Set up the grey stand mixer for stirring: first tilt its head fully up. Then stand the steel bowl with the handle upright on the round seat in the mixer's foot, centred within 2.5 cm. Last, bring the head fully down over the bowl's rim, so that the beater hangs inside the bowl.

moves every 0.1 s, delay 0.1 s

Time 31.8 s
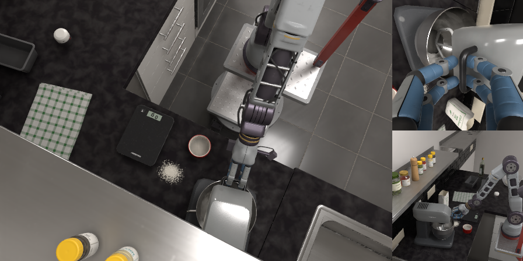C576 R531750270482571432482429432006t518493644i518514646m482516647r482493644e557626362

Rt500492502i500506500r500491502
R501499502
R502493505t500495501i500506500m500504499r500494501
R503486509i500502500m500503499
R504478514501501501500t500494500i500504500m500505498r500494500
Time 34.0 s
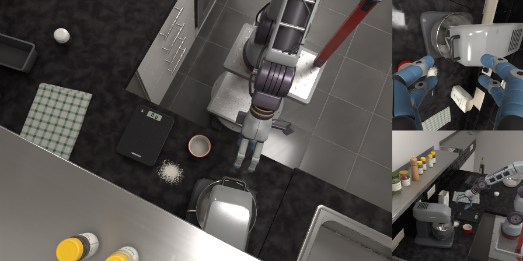C576 R535718284485582445479443421070t518457647i518543647m482543647r482457647e569623399

done
